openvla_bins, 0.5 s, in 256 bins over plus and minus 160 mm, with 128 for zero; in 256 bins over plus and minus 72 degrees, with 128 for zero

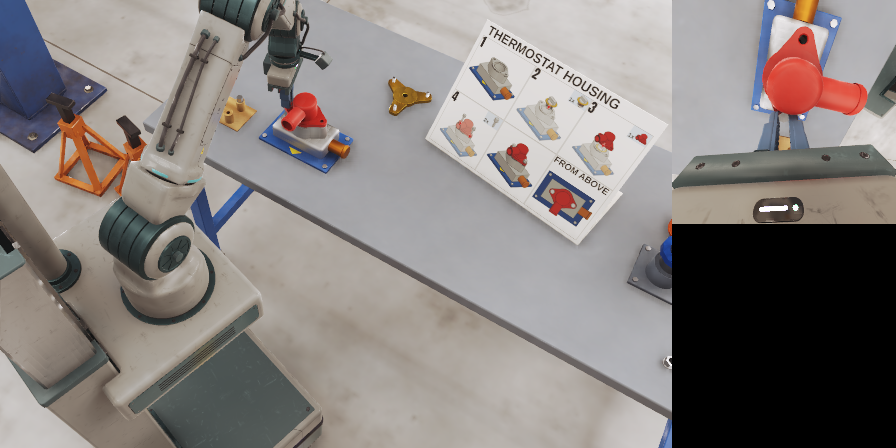R -109 -279 1409, -3 54 84, -24 81 -53, 12. Base. Camera 1144, 2 -54 -84

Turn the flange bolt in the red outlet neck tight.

129 127 130 126 163 183 51 128 128 128
